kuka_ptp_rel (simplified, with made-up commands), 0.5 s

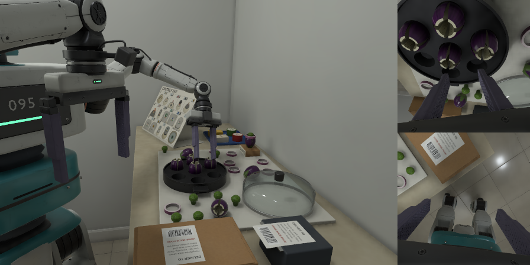R joints 109 5 -75 102 -68 102 -78, 302 41 257, 0 0 -100, 0 -100 0, 128. L joints 54 122 -79 100 142 -64 -74, 264 530 103, 33 -44 -84, 61 78 -17, 56. Torso joints 376. Base. Camera 707 -259 455, -49 82 -28, 85 52 2

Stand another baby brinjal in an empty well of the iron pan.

R: PTP_REL {A1 0.03, A2 0.06, A3 0.04, A4 0.13, A5 0.03, A6 -0.01, A7 0.09}
L: PTP_REL {A1 -20.87, A2 -15.87, A3 29.97, A4 -15.91, A5 -15.67, A6 -12.78, A7 51.64}
L: GRIP(59.8)
